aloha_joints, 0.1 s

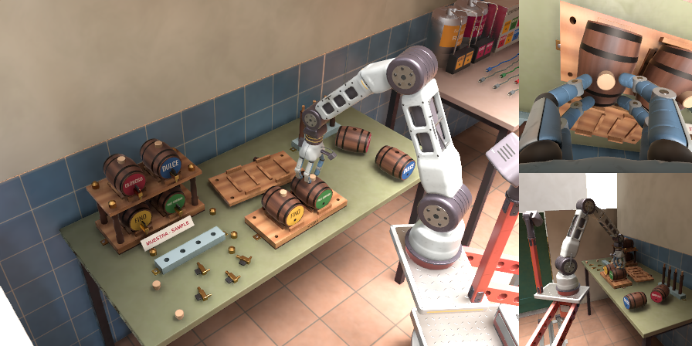R joints 42 20 118 0 39 -93, 654 -315 146, 4 -3 -100, 63 78 0, 36, tips 18 -26 146, 18 26 146, -18 25 146, -18 -25 146. Torso joints 366. Base. Camera 925 1134 1329, -5 -78 -63, -100 6 0
[0.725, 0.346, 2.067, 0.003, 0.674, -1.616, 0.28, 0.018, -0.026, 0.146, 0.018, 0.026, 0.146, -0.018, 0.025, 0.146, -0.018, -0.025, 0.146, 0.366, 0.000, 0.000, 0.000]

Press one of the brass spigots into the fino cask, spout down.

[0.724, 0.339, 2.062, 0.003, 0.687, -1.615, 0.30, 0.018, -0.028, 0.147, 0.018, 0.028, 0.146, -0.018, 0.027, 0.146, -0.018, -0.027, 0.146, 0.366, 0.000, 0.000, 0.000]
